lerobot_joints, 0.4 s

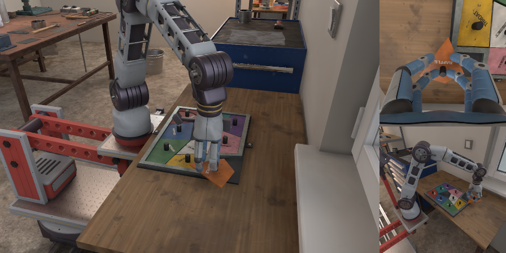R joints 43 20 95 0 64 -137, 717 -370 873, 1 0 -100, -7 100 0, 29, tips 18 -23 147, 18 22 146, -18 14 144, -18 -14 145. Torso joints 187. Base. Camera 838 -994 1352, -23 83 -50, 97 26 0
{"j1.pos": 43.0, "j2.pos": 20.5, "j3.pos": 95.1, "j4.pos": 0.2, "j5.pos": 64.1, "j6.pos": -136.9, "grip.pos": 23, "thumb_x.pos": 18.4, "thumb_y.pos": -23.1, "thumb_z.pos": 146.5, "index_x.pos": 18.4, "index_y.pos": 22.3, "index_z.pos": 146.3, "middle_x.pos": -18.4, "middle_y.pos": 14.0, "middle_z.pos": 144.4, "ring_x.pos": -18.4, "ring_y.pos": -13.9, "ring_z.pos": 144.7, "t1.pos": 186.6, "forward.pos": 0.0, "left.pos": 0.0, "turn_left.pos": 0.0}

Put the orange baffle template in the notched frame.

{"j1.pos": 35.2, "j2.pos": 7.7, "j3.pos": 112.9, "j4.pos": 0.0, "j5.pos": 59.3, "j6.pos": -109.0, "grip.pos": 23, "thumb_x.pos": 18.4, "thumb_y.pos": -23.1, "thumb_z.pos": 146.5, "index_x.pos": 18.4, "index_y.pos": 22.6, "index_z.pos": 146.4, "middle_x.pos": -18.4, "middle_y.pos": 7.7, "middle_z.pos": 141.8, "ring_x.pos": -18.4, "ring_y.pos": -6.9, "ring_z.pos": 142.1, "t1.pos": 186.6, "forward.pos": 0.0, "left.pos": 0.2, "turn_left.pos": 0.0}
